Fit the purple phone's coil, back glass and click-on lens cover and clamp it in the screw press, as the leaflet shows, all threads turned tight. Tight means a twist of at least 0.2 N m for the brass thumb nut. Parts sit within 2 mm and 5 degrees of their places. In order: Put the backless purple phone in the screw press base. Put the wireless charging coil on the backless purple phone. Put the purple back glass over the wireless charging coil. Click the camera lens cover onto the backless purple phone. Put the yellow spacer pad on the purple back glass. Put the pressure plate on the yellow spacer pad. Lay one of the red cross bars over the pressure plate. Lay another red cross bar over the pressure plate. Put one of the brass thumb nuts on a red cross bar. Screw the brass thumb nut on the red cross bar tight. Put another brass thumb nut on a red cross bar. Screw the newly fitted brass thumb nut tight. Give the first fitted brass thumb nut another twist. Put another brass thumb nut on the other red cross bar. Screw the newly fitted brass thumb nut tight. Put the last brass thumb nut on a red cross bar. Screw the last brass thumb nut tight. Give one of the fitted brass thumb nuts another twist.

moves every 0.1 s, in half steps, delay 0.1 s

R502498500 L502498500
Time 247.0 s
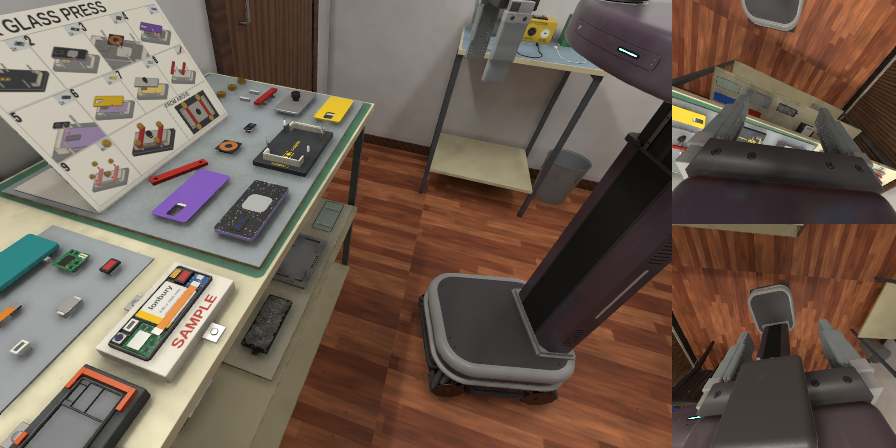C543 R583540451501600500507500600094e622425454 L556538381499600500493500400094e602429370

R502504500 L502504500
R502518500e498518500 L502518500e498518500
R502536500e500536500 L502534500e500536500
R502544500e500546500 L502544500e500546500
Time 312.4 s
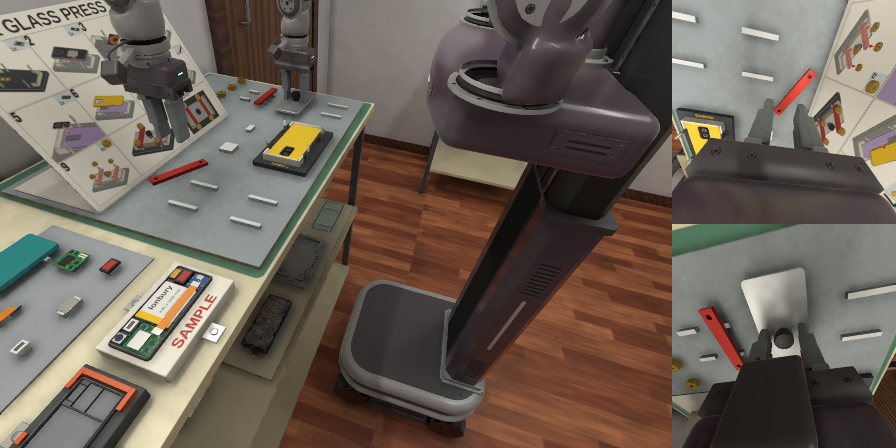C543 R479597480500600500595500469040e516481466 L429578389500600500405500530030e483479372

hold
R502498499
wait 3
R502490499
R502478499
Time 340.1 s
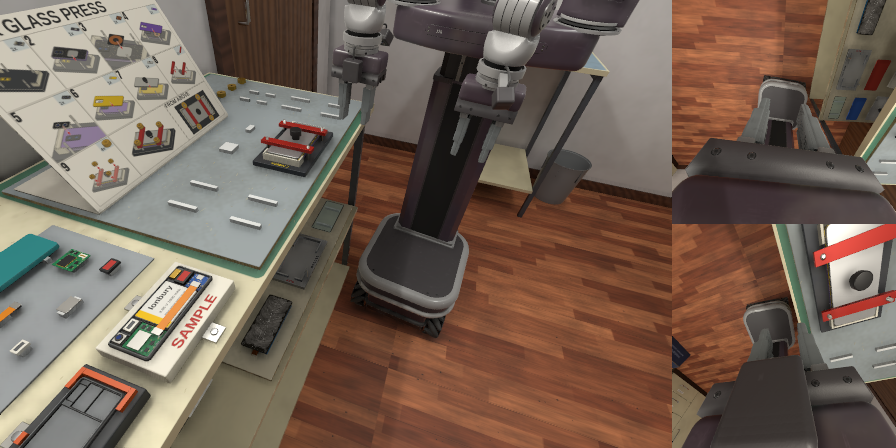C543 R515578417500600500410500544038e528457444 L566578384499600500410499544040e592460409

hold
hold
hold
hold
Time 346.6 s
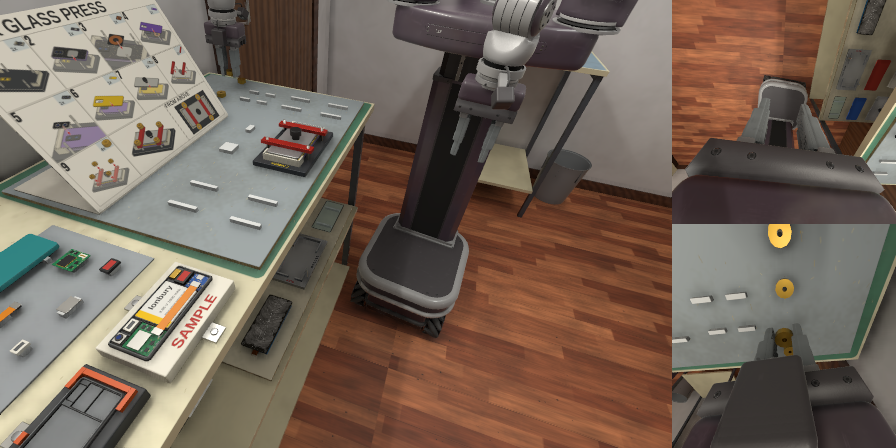C543 R432587499499600500401499515025e481477494 L566578384500600500410499544040e592460409

R561480408501416498500
R571488394501404498500
R576494388500398500500
R578494387498398499500
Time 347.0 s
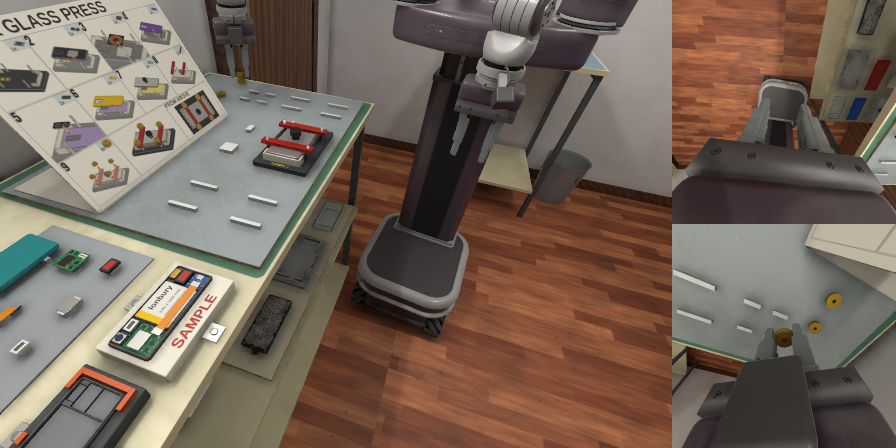C543 R443583481500600501407500462025e486470485 L566578384500600500410499544040e592461409

R578492387499396497500
R576492386499396497500
R576494386498396499500
R574496391498400499500
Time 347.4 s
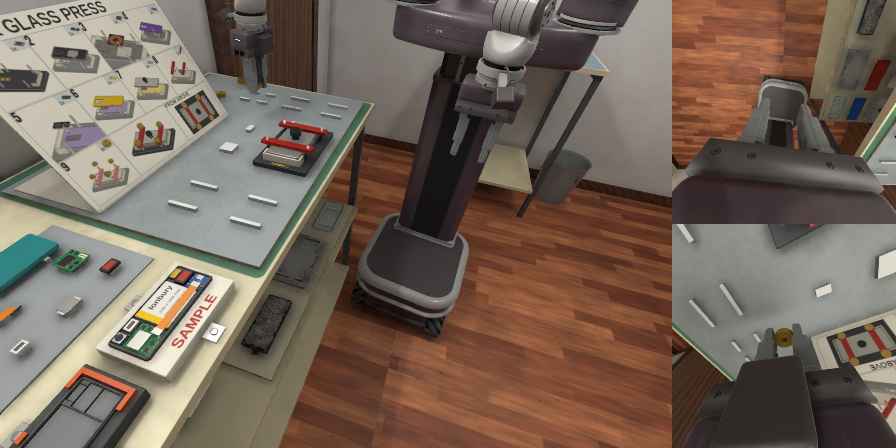C543 R459582458500600501459501409025e494465470 L566578384500600500410499544040e592460409

R567500406500412500500
R554506422498428499500
R537514448498452499500
R522518470498472499500
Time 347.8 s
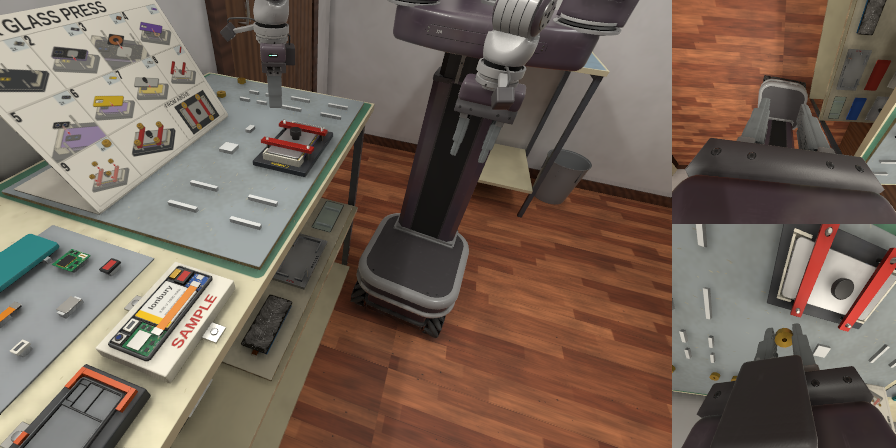C543 R472582438500600501522501402025e502464458 L566578384500600500410499544040e592460409

R511516487
R504510495500496500500
R503504499
R502500501
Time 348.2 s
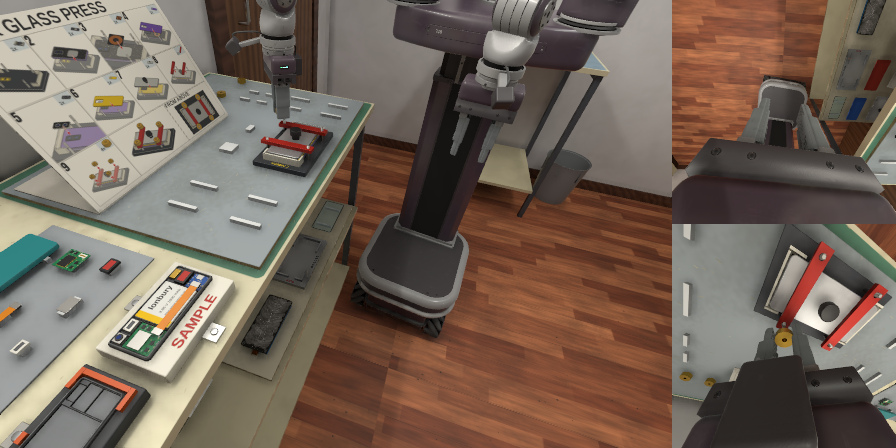C543 R475586434500600500534500406025e502467454 L566578384500600500410499544040e592460409

hold
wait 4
R504498501
R506500502
R507502503
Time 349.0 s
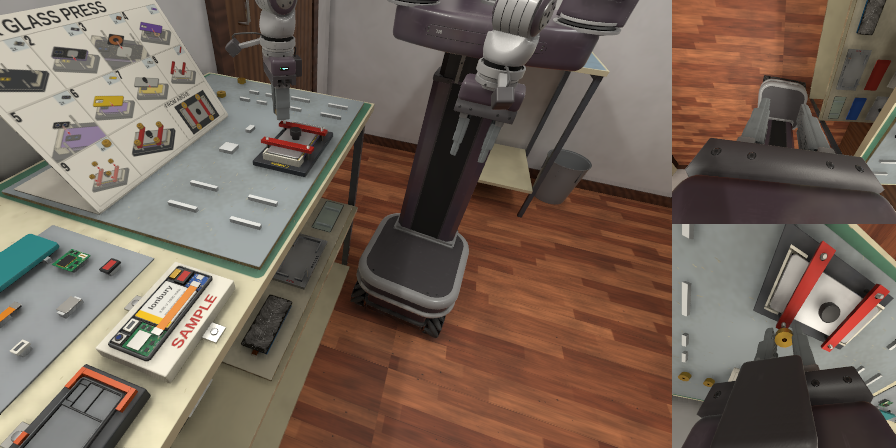C543 R475587434500600500534500406025e502467454 L566578384500600500410499544040e592460409

R509502504
R509504504
R507506503
R504506501
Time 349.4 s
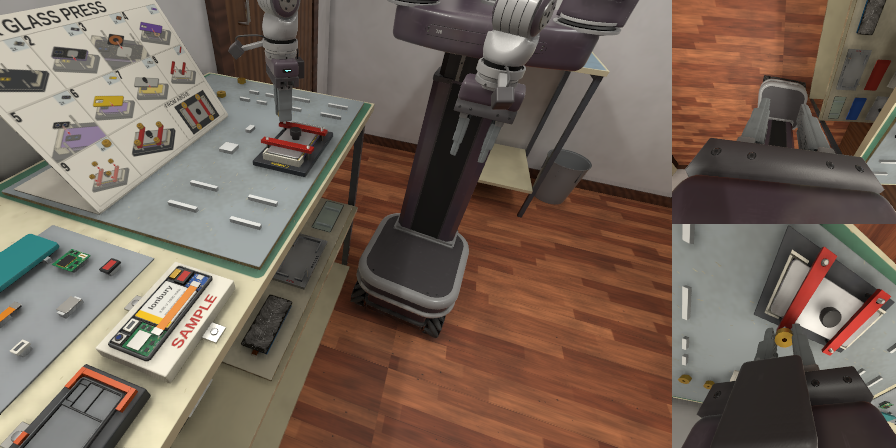C543 R476588434500600500534500406025e502468454 L566578384500600500410499544040e592460409

R502506501
R502506501
R502506501
hold
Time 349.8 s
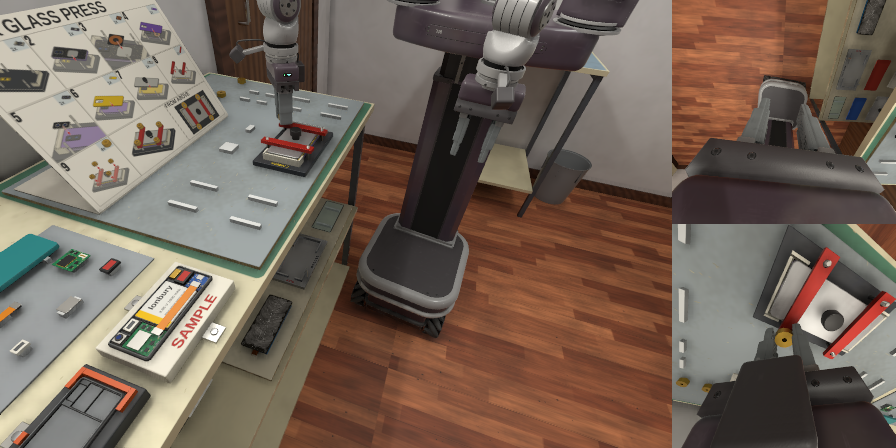C543 R476590434500600500534500406025e501469453 L566578384499600500410499544040e592460409

R502500501
hold
hold
R502500501498548499500
R502500501498598499500
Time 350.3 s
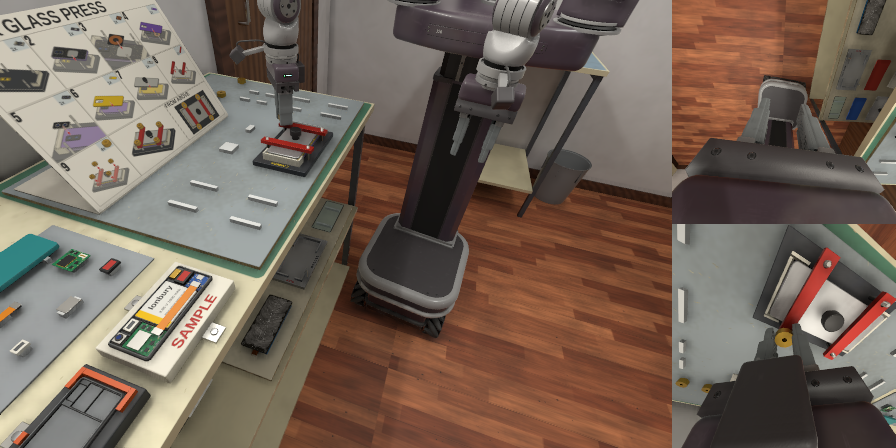C543 R476590434500600500531500405025e501469453 L566578384499600500410499544040e592460409

R502500501498618499500
R502500501498620499500
R502500501497618501500
R502500501497618501500
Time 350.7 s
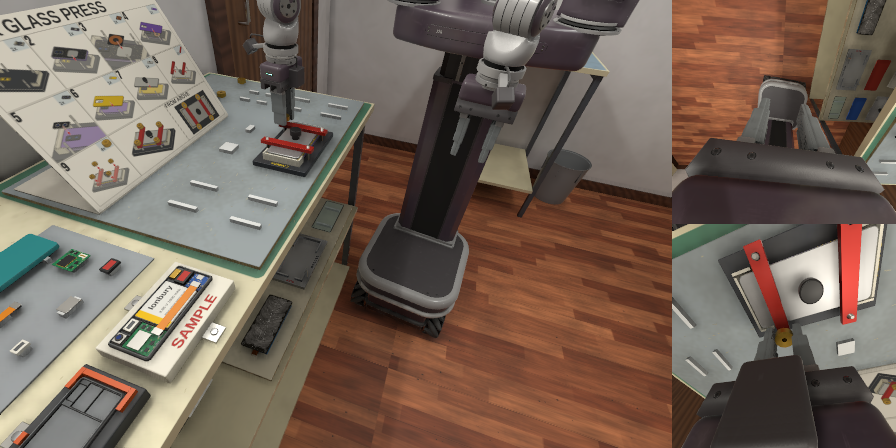C543 R476590434500600500440500420025e501469453 L566578384499600500410499544040e592460409

R504500501498620499500
R504500501498620499500
R504500501498620499500
R504500501498618499500
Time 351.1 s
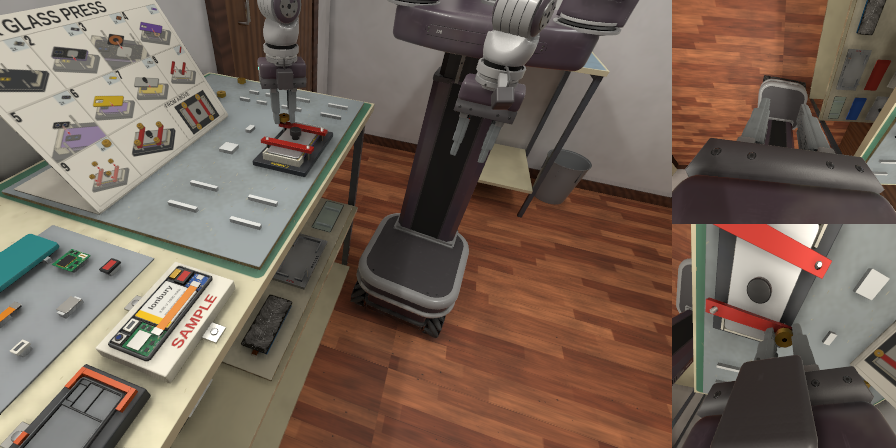C543 R476590434500600500401500485025e501469453 L566578384500600500410499544040e592460409

R504500501498620499500
R504500501498620499500
R504498501498618499500
R504498501498618499500
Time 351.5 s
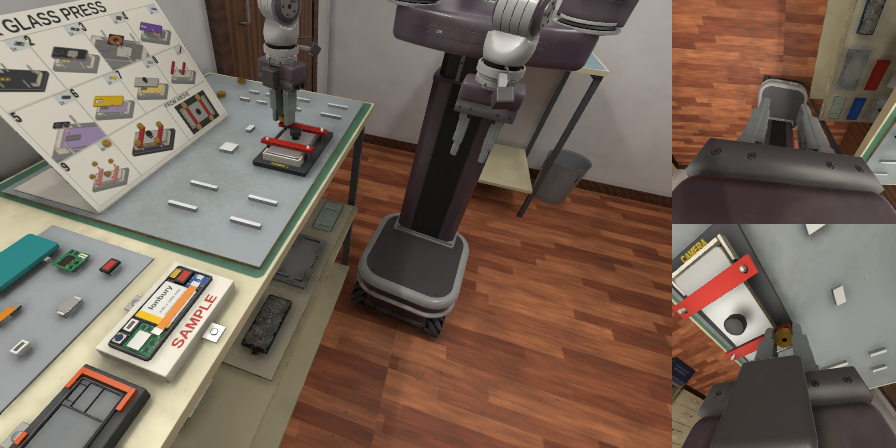C543 R476590434500600500433499574025e501469453 L566578384500600500410499544040e592460409

R504498501498618499500
R504498501498618499500
R504498501498620499500
R504498500498618499500
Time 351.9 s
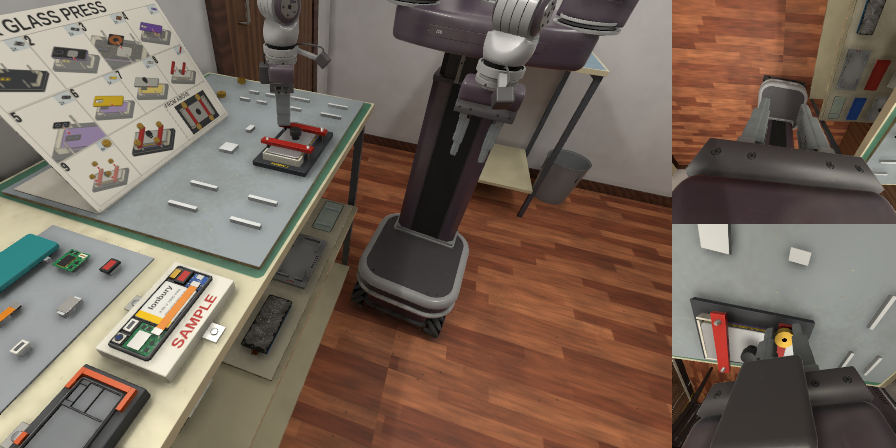C543 R476590434500600501514499599025e501469453 L566578384500600500410499544040e592460409

R504498500496618500500
R504498500496618500500
R504498500497620501500
R504498500498618499500
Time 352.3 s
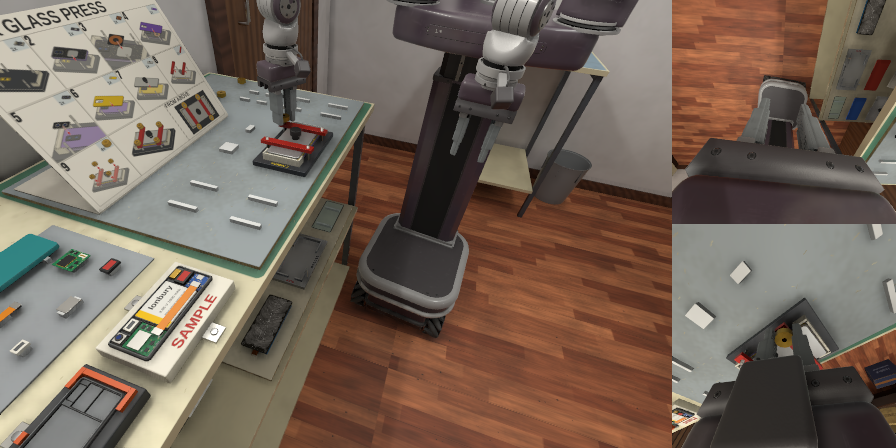C543 R476590434500600501585499553025e501470453 L566578384500600500410499544040e592460409

R504498500498618499500
R504498500497618501500
R504498500497618501500
R503498499498610499500
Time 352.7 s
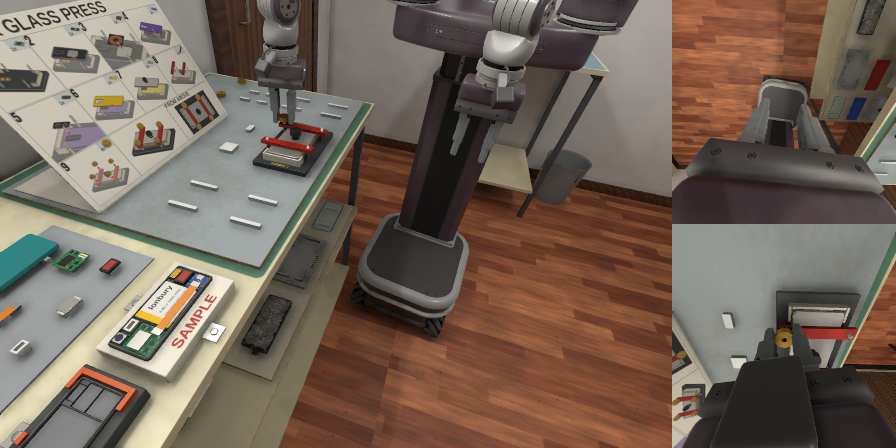C543 R476590434500600500595500469025e501469453 L566578384500600500410499544040e592460409

R503498499498570499500
R502498501500526500500
hold
hold
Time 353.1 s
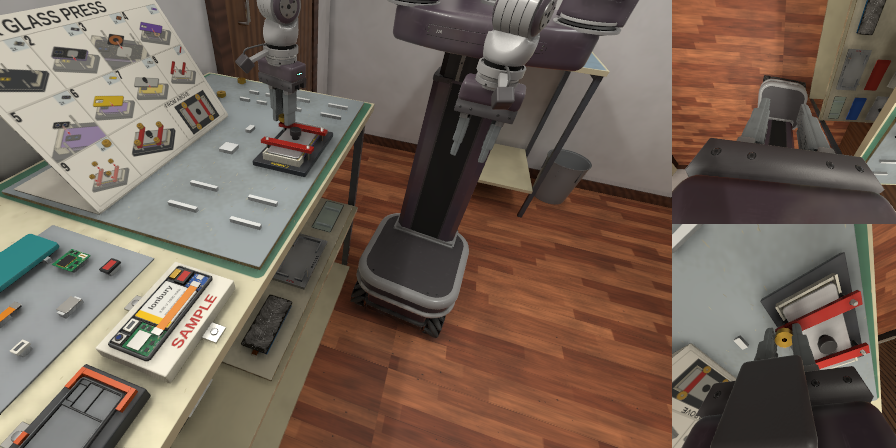C543 R476590434500600500581500442025e501470453 L566578384499600500410499544040e592460409

R503498499500452500511
R504498501500402500500
R504498501500378500500
R502498501500378500500
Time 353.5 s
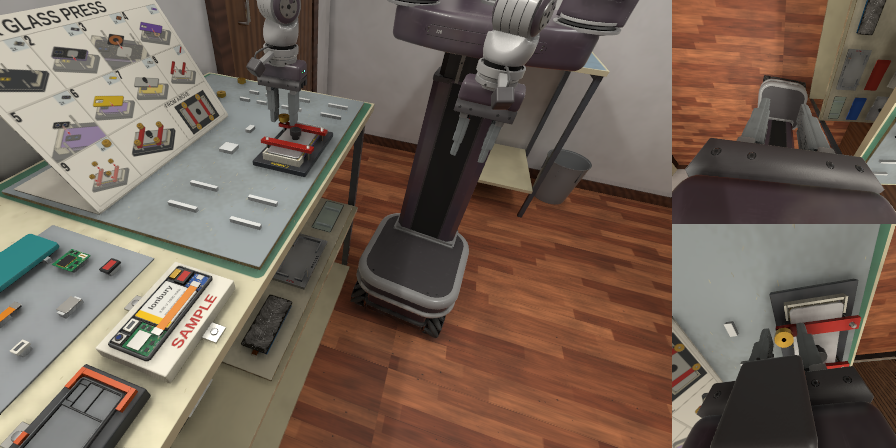C543 R476590434501600500600499495036e501470453 L566578384500600500410499544040e592460409

R502498501499380502500
R502498501499378502500
R504498501502378501500
R502498501502378501500
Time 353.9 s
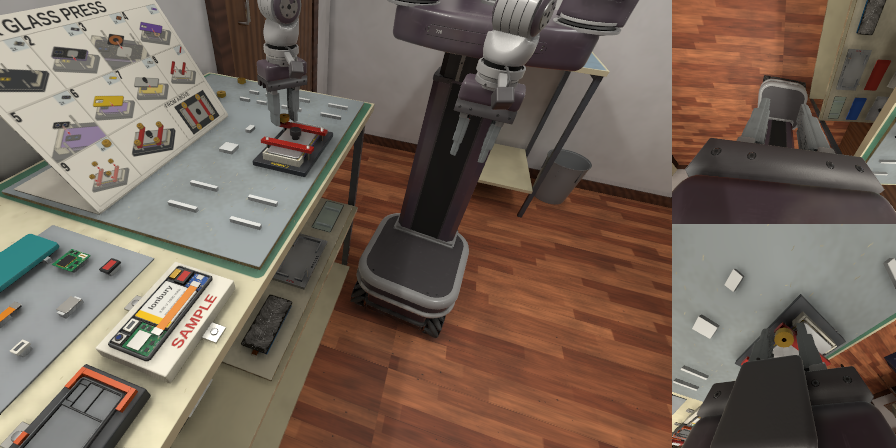C543 R476590434500600500566500575036e501470453 L566578384500600500410499544040e592460409

R502498501502378501500
R502498501500378500500
R504498501500380500500
R504498501502378501500
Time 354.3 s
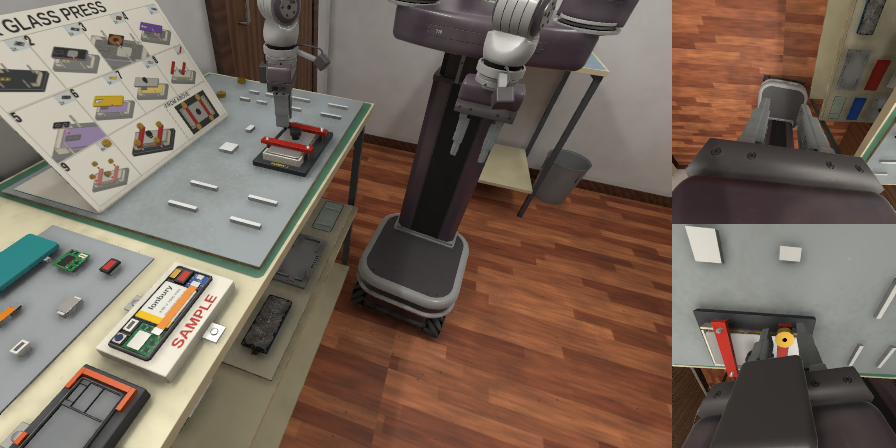C543 R476590434500600500483500598036e501470453 L566578384500600500410499544040e592460409

R502496501501380503500
R502496501499378502500
R502498501502380501500
R502498501502378501500
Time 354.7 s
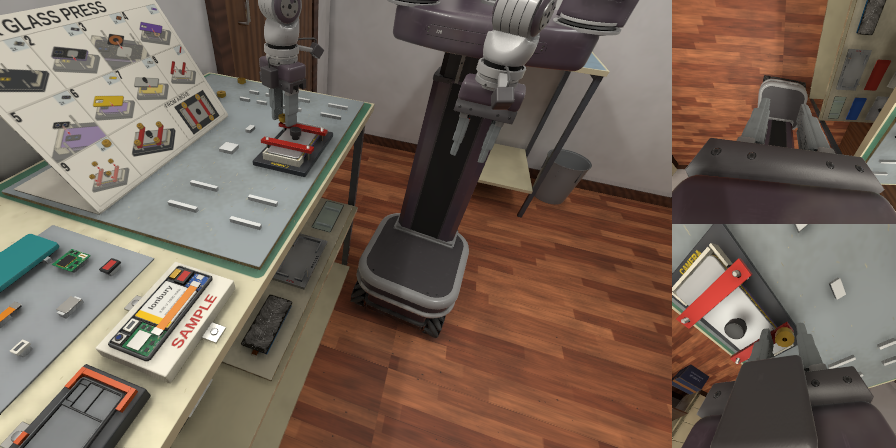C543 R476590434500600500412500548036e501469453 L566578384500600500410499544040e592460409

R502498501502378501500
R504498501500380500500
R504498501500378500500
R502498501501378503500
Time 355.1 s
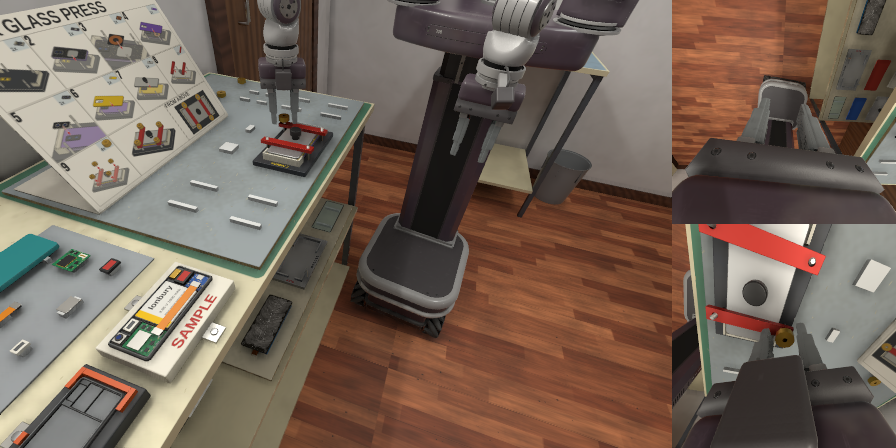C543 R476590434501600500408500461036e501470453 L566578384500600500410499544040e592460409

R502498501501378503500
R502498501500380500500
R502498501500380500500
R502498501499396502485
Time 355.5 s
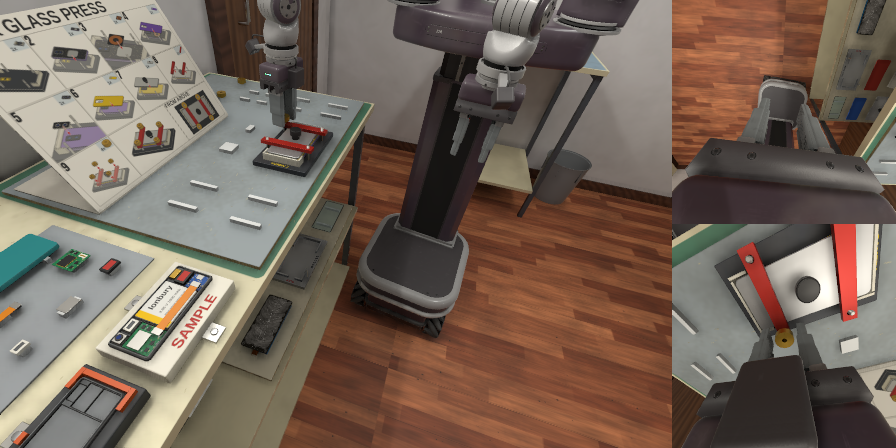C543 R476590434501600500462500408036e501470453 L566578384499600500410499544040e592460409

R504496501499476502500
R504496501500566500500
R504496501500612500500
R504496501500622500500
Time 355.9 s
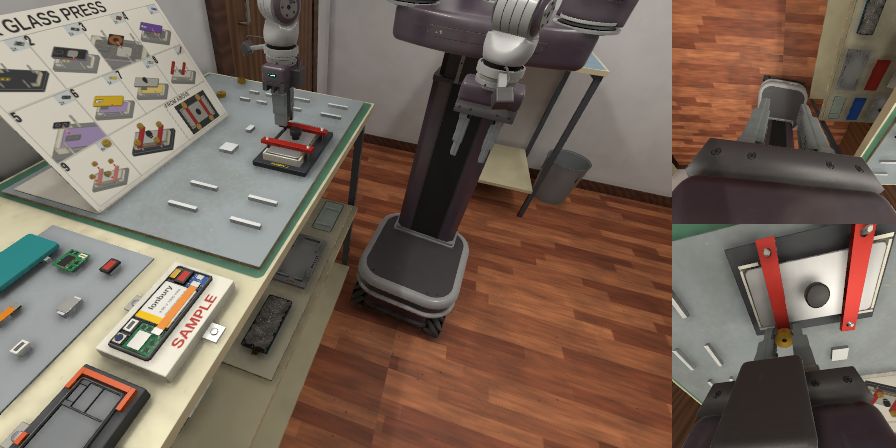C543 R476590434500600500449500414025e501469453 L566578384500600500410499544040e592460409

R504496501498622499500
R504496501498620499500
R504496501498622499500
R504496501498622499500
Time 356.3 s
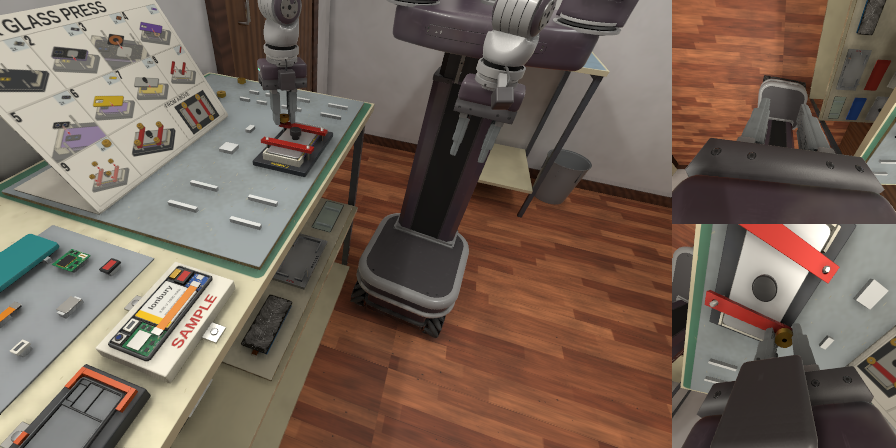C543 R476590434500600500401500486025e501469453 L566578384500600500410499544040e592460409

R504496501498622499500
R504496501498622499500
R504496501499622497500
R504496501499622497500
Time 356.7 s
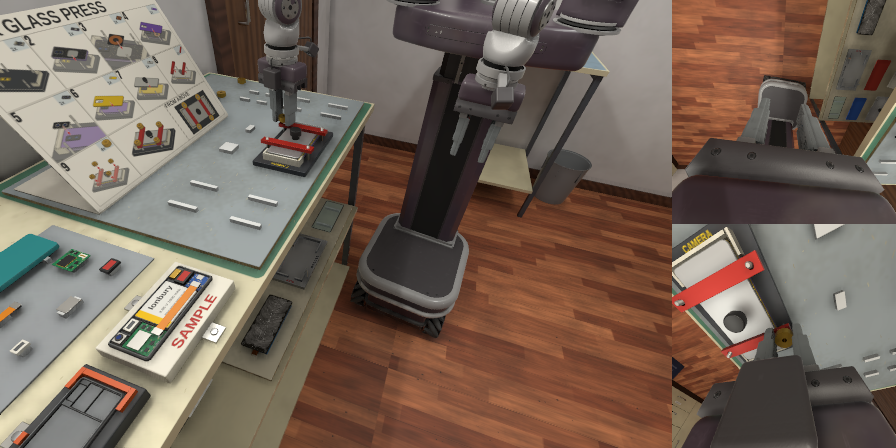C543 R476590434500600500428500569025e501470453 L566578384500600500410499544040e592460409

R504496501498620499500
R504496501498622499500
R504496501498622499500
R504496501498622499500
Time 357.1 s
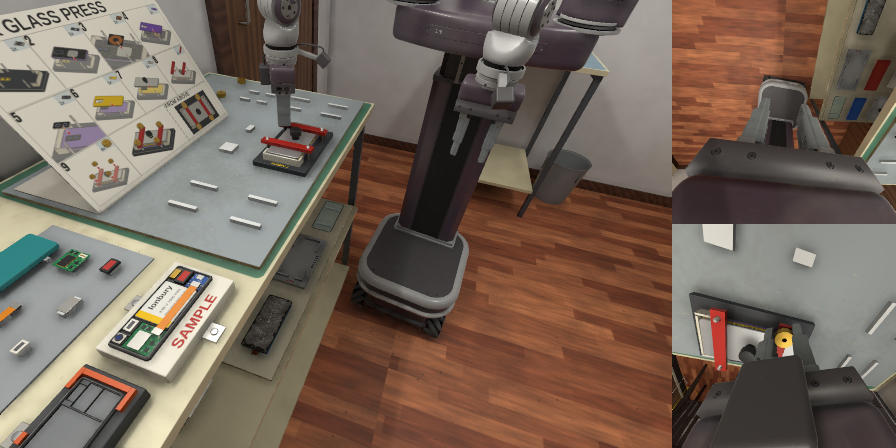C543 R476590434500600501509499600025e501470453 L566578384500600500410499544040e592460409

R504496501498620499500
R504496501498620499500
R504496501498620499500
R504496501498620499500
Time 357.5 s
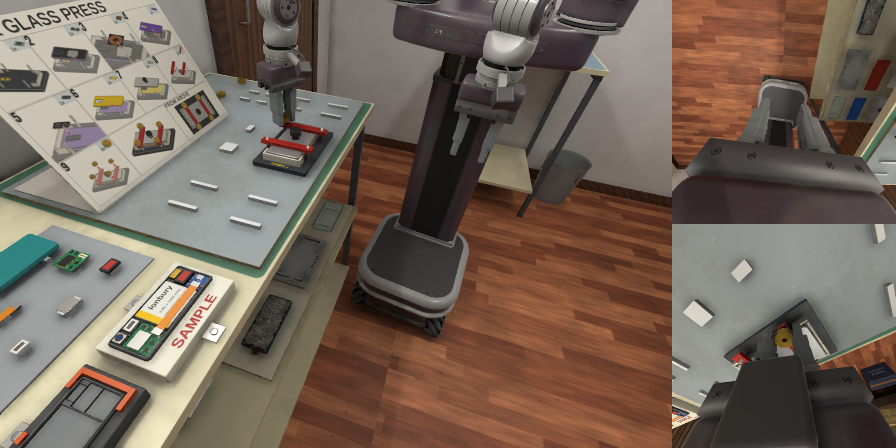C543 R476590434501600500583499555025e501470453 L566578384500600500410499544040e592460409

R504496501498620499500
R504496501500622500500
R504496501500620500500
R504496501500614500500
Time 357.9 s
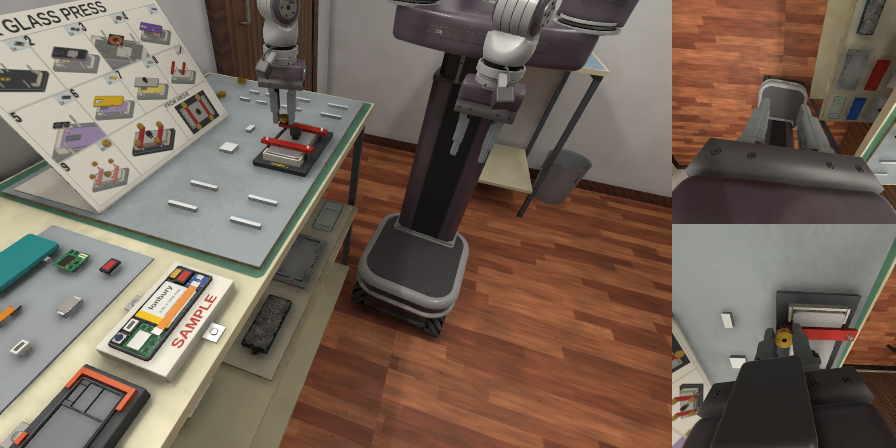C543 R476590434500600500595500470025e501470453 L566578384500600500410499544040e592460409

R504496501500572500500
R504496501500526500500
hold
hold
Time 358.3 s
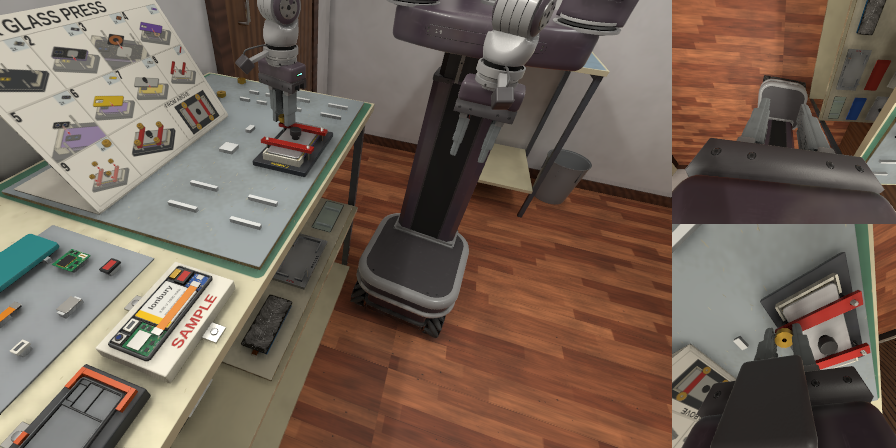C543 R476590434500600500581500441025e501470453 L566578384500600500410499544040e592460409

R504496501500450500511
R504496501500400500500
R502496501500382500500
R502498501500380500500
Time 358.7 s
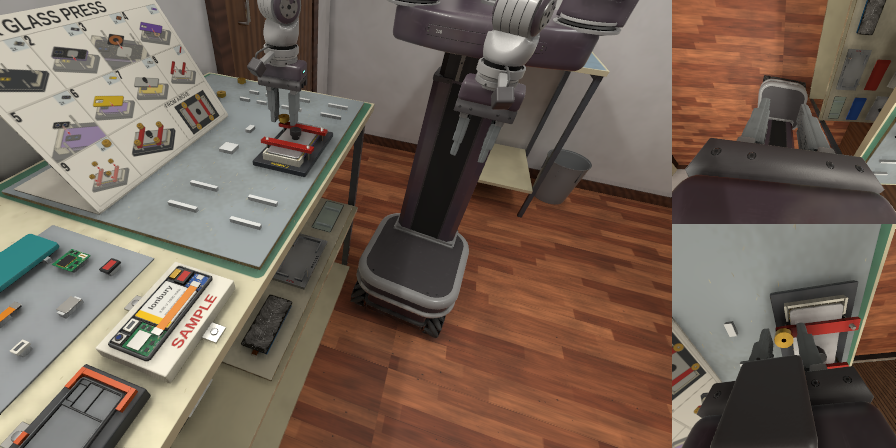C543 R476590434501600500600499495036e501470453 L566578384499600500410499544040e592460409

R502498501499380502500
R502498501501378503500
R502496501502378501500
R502496501502380501500
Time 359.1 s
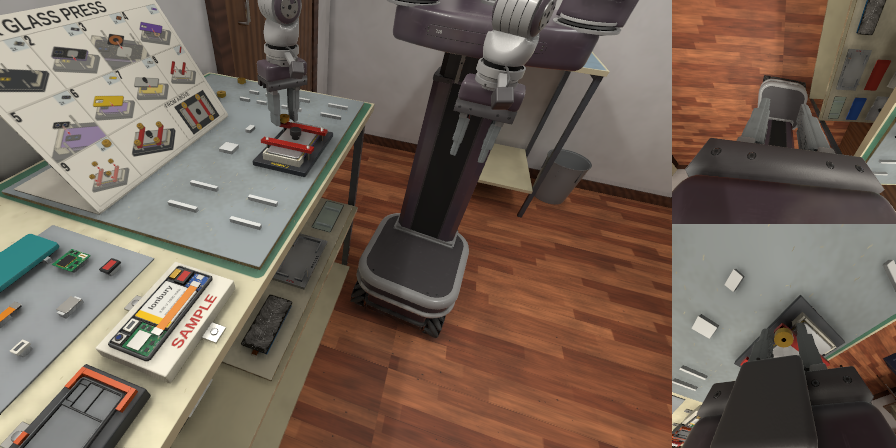C543 R476590434500600500574500567036e501469453 L566578384500600500410499544040e592460409

R502498501500380500500
R502498501500378500500
R502498501502378501500
R502498501502378501500
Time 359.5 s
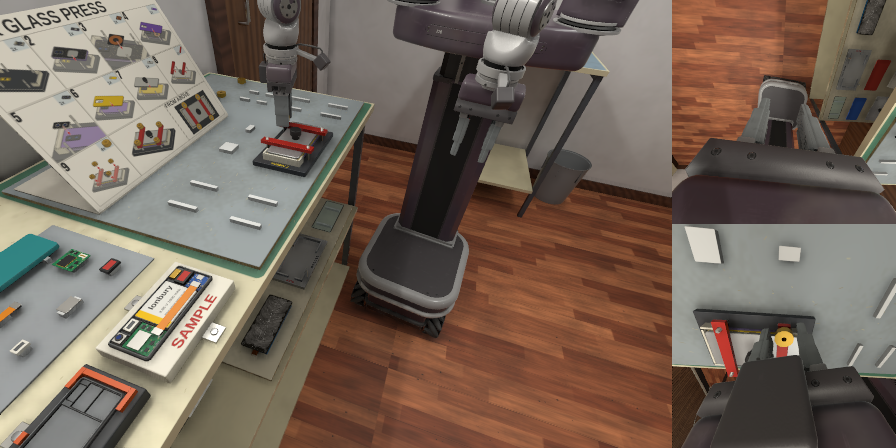C543 R476590434500600500494500600036e501469453 L566578384500600500410499544040e592460409

R504498501500378500500
R502498501500378500500
R502498501501380503500
R502498501501378503500
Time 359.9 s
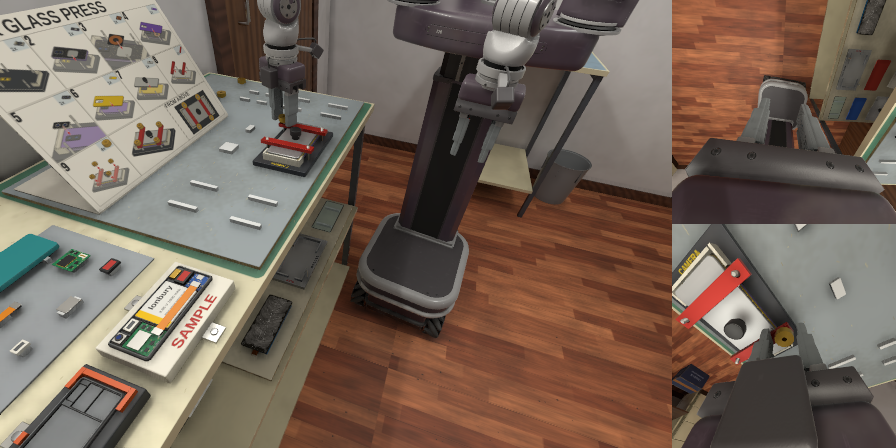C543 R476590434500600500418500557036e501470453 L566578384500600500410499544040e592460409

R504496501500380500500
R502496501500380500500
R502498501501378503500
R502498501501378503500
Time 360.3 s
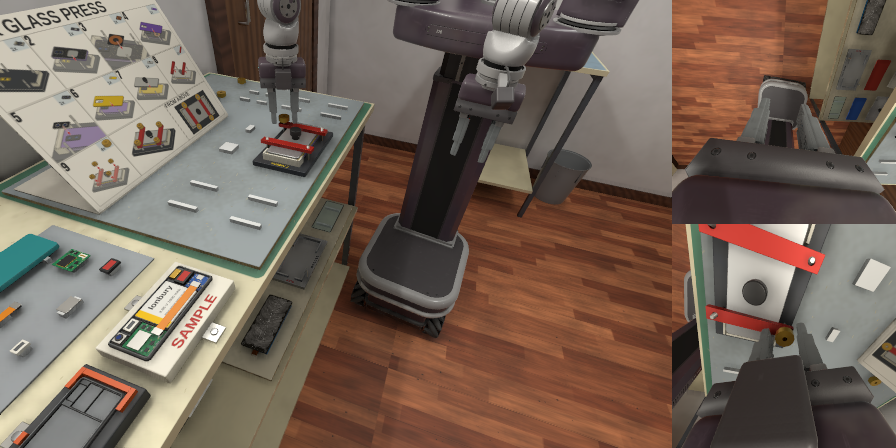C543 R476590434500600500408500461036e501469453 L566578384500600500410499544040e592460409

R502498501502378501500
R502498501502380501500
R504498501500378500500
R504498501500394500485
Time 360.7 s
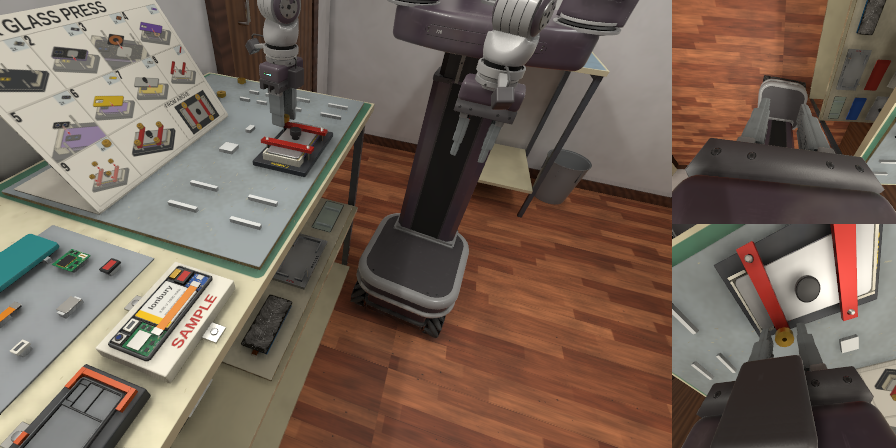C543 R476590434500600500473500404036e501470453 L566578384500600500410499544040e592460409

R502498501499478502500
R502498501500568500500
R502498501498612499500
R502498501498622499500
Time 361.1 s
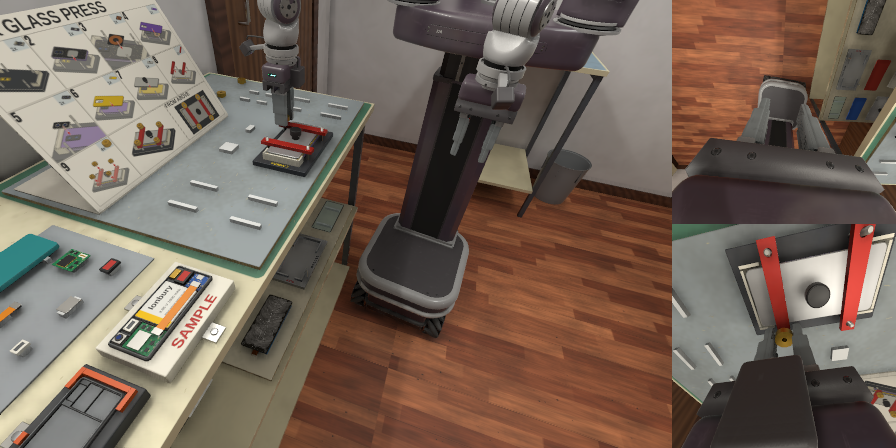C543 R476590434500600500450500413025e501469453 L566578384499600500410499544040e592460409

R502498501500624500500
R502498501500622500500
R504498501498622499500
R504496501498620499500
